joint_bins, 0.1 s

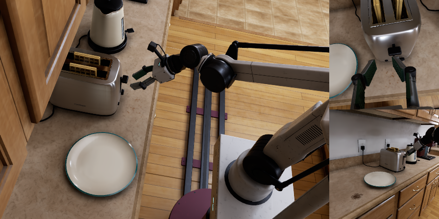R joints 31 -9 123 28 54 -41, 528 -188 187, 70 2 -71, 3 -100 0, 36. Torso joints 287. Camera 466 615 1130, -5 -60 -80, -98 -13 16

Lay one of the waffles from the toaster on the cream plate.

124 133 124 125 126 133 73 128
